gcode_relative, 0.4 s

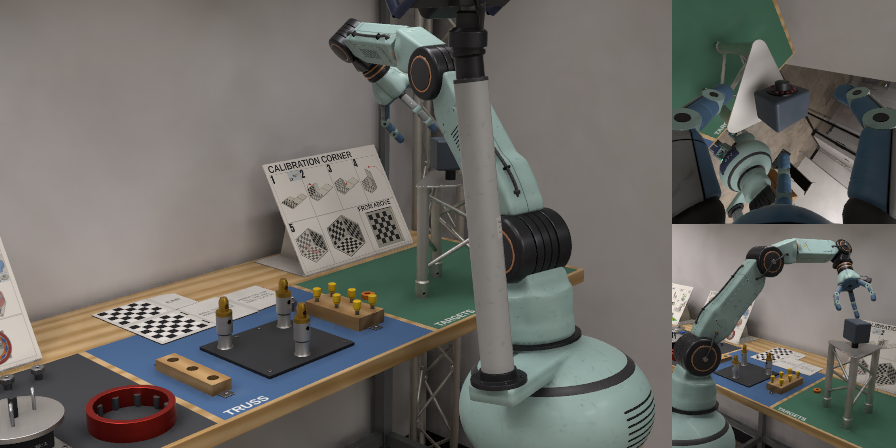R 423 -332 397, -42 -53 -74, -79 -19 58, 123, tips 0 -69 146, 60 35 146, -60 35 147. Base. Camera -768 1410 698, 62 -74 -25, -77 -64 -1

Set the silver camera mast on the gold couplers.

G91 G1 X-18.6 Y-26.4 Z-38.5 A0.0 B0.2 C0.4 S122.9
